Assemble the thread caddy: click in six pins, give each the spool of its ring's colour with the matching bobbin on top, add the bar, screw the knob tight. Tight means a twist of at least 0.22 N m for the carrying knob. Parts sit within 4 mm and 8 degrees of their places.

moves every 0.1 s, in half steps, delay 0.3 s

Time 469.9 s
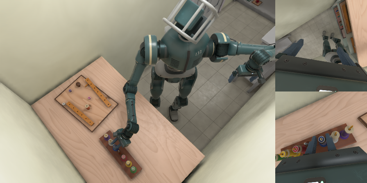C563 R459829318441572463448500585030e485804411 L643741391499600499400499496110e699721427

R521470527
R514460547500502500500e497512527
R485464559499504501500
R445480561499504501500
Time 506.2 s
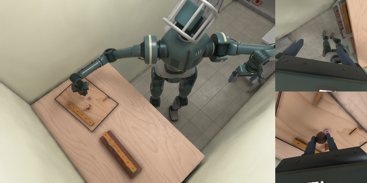C563 R400831412500600501598500518034e451783466 L643741391499600499400499496110e699721427

R559482410
R560480409500498500500
R559480410
R559480410
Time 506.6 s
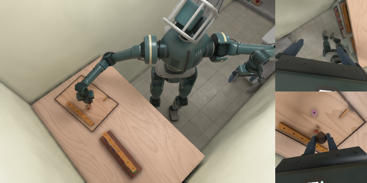C563 R413827393501600500598499518034e449782456 L643741391499600499400499496110e699721427

R560480409e485474439
R560482412e491476435
R559482413
R559482410
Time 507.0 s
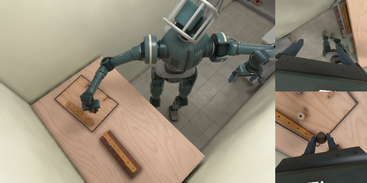C563 R426823374500600501598500519034e446779443 L643741391499600499400499496110e699721427

R560482409
R560482409
R560484409e535494413
R560486409497498500500e539490414
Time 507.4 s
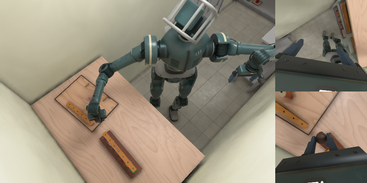C563 R438819355500600501598500519034e449778426 L643741391499600499400499496110e699721427

R560486409e548490414
R562488410
R560488409
R558490415
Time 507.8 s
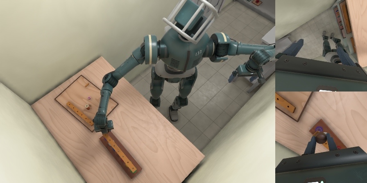C563 R451816336500600500598500520034e458777407 L643741391499600499400499496110e699721427

R554490422
R539492441
R525496460
R512498481
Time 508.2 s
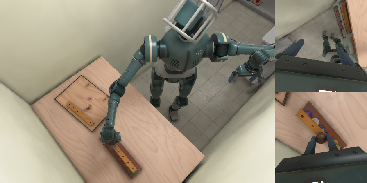C563 R464813317500600500598500520034e471771389 L643741391499600499400499496110e699721427

hold
hold
hold
R500510500
